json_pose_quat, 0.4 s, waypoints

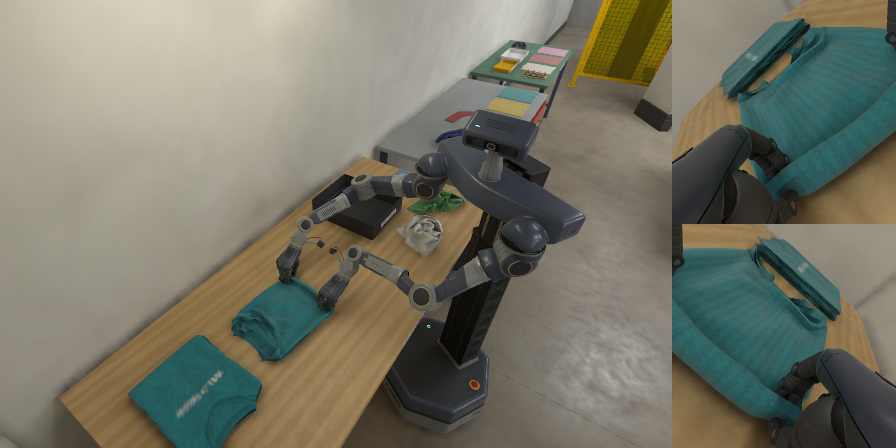R 623 -331 820, 12 8 -99, 84 53 14, 15, tips 16 36 121, 23 65 124, 6 66 124, -9 40 61, -21 40 55. L 539 -145 820, 14 4 -99, -95 -29 -15, 9, tips 17 -40 121, 23 -64 124, 6 -64 123, -9 -40 60, -20 -39 54. Base. Camera 888 695 1987, -32 -70 -64, -91 42 0
{"right": {"position": [0.623, -0.331, 0.820], "rotation": [0.035, 0.480, 0.874, 0.063], "gripper": 0.015, "thumb": [0.016, 0.036, 0.121], "index": [0.023, 0.065, 0.124], "middle": [0.006, 0.066, 0.124], "ring": [-0.009, 0.040, 0.061], "little": [-0.021, 0.040, 0.055]}, "left": {"position": [0.539, -0.145, 0.820], "rotation": [0.058, -0.801, 0.594, -0.044], "gripper": 0.009, "thumb": [0.017, -0.040, 0.121], "index": [0.023, -0.064, 0.124], "middle": [0.006, -0.064, 0.123], "ring": [-0.009, -0.040, 0.060], "little": [-0.020, -0.039, 0.054]}, "base": [0.000, 0.000, 0.000]}

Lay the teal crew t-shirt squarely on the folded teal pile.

{"right": {"position": [0.627, -0.329, 0.820], "gripper": 0.026, "thumb": [0.015, 0.027, 0.125], "index": [0.024, 0.067, 0.126], "middle": [0.006, 0.067, 0.126], "ring": [-0.010, 0.040, 0.066], "little": [-0.021, 0.039, 0.060]}, "left": {"position": [0.542, -0.144, 0.820], "rotation": [0.058, -0.801, 0.594, -0.043], "gripper": 0.025, "thumb": [0.015, -0.027, 0.125], "index": [0.024, -0.067, 0.125], "middle": [0.006, -0.067, 0.125], "ring": [-0.010, -0.041, 0.065], "little": [-0.021, -0.040, 0.058]}}
